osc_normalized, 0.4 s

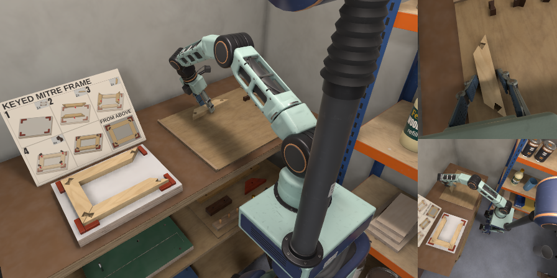R 695 -166 36, 3 -42 -91, -100 -8 0, 56. Base. Camera -281 518 732, 65 -46 -60, -60 -80 -4

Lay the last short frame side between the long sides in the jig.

[0.001, 0.000, 0.000, 0.000, 0.000, 0.000, 0.49, 0.000, 0.000, 0.000]
